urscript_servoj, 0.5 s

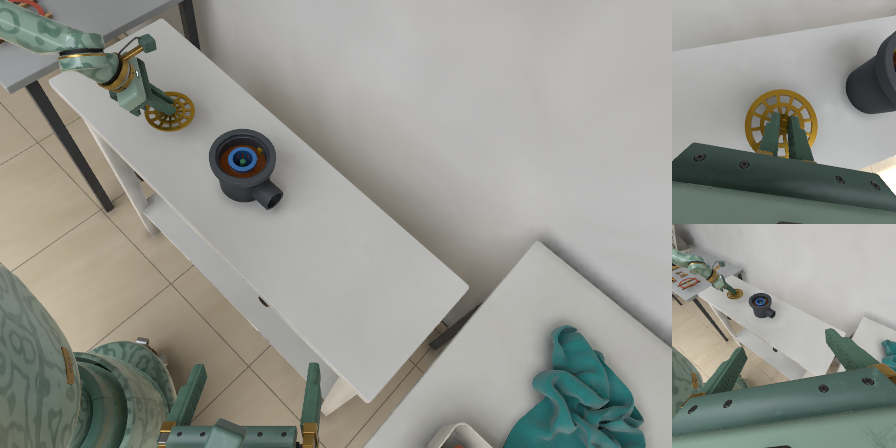R joints 71 70 -31 135 -98 73 -30, 407 -167 403, 43 73 -54, 90 -38 22, 110. L joints 66 96 -90 116 -134 36 28, 417 480 76, 55 -2 -84, -5 -100 -1, 13. Torso joints 317. Camera 396 -251 930, 26 37 -89, 92 -38 12
servoj([1.2355, 1.2231, -0.5392, 2.3550, -1.7018, 1.2794, -0.5149]) # right
rq_move(0) # right
servoj([1.1437, 1.6803, -1.5644, 2.0319, -2.3470, 0.6262, 0.4923]) # left
rq_move(225) # left
set_torso([0.317])

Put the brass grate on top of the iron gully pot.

servoj([1.2346, 1.2238, -0.5392, 2.3548, -1.7013, 1.2790, -0.5156]) # right
servoj([1.2297, 1.5424, -1.3421, 2.1076, -2.2085, 0.9532, 0.1823]) # left
rq_move(255) # left
